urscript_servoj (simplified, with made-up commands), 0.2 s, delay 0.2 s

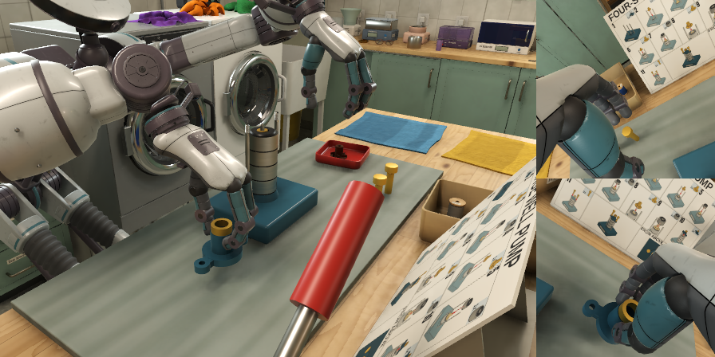R joints 135 72 -81 117 -111 84 -121, 717 -374 1004, 1 0 -100, 97 -24 1, 26, tips 22 35 153, 34 81 154, 9 83 154. L joints 146 23 -82 90 77 -85 56, 808 -69 1135, -1 0 -100, -98 20 1, 62, tips 22 -17 153, 33 -99 155, 9 -99 154. Torso joints 270. Camera 989 -890 1374, -32 84 -44, 93 36 1
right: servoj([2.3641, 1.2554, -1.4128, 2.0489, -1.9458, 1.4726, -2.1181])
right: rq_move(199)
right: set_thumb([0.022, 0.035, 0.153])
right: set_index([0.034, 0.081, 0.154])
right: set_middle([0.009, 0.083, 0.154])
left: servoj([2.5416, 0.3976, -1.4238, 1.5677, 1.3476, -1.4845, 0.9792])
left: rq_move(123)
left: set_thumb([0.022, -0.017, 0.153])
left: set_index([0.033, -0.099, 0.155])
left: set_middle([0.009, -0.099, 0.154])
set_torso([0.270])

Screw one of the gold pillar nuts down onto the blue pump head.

right: servoj([2.3675, 1.2529, -1.4110, 2.0470, -1.9413, 1.4791, -2.1204])
right: rq_move(230)
right: set_thumb([0.023, 0.059, 0.145])
right: set_index([0.032, 0.071, 0.151])
right: set_middle([0.008, 0.071, 0.150])
left: servoj([2.4594, 0.4523, -1.4689, 1.5049, 1.2857, -1.3891, 0.9015])
left: set_thumb([0.022, -0.016, 0.153])
set_torso([0.271])
